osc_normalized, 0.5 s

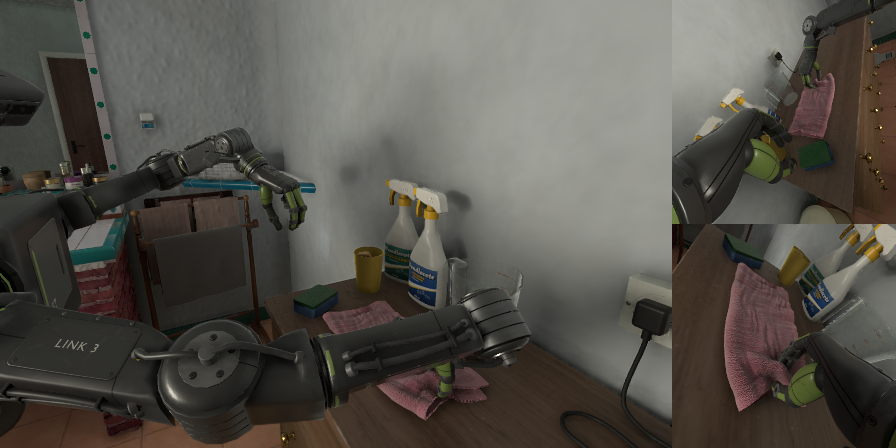R 636 -352 18, 5 8 -100, 48 87 9, 27, tips 16 28 123, 23 70 125, 6 71 125, -9 40 61, -21 40 55. L 520 28 200, 12 -14 -98, -61 77 -18, 24, tips 15 -27 124, 24 -66 125, 6 -66 125, -10 -40 66, -22 -39 60. Camera 282 -696 427, 43 86 -29, 89 -45 -2

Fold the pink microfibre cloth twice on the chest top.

[0.000, 0.001, 0.000, 0.000, 0.000, 0.000, 0.13, -0.004, 0.013, -0.006, -0.002, 0.005, -0.003, 0.000, 0.007, -0.004, -0.006, 0.015, 0.020, -0.003, -0.001, 0.021, 0.000, 0.001, 0.000, 0.000, 0.000, 0.000, 0.49, 0.000, 0.000, 0.000, 0.000, 0.000, 0.000, 0.000, 0.000, 0.000, 0.000, 0.000, 0.000, 0.000, 0.000, 0.000]
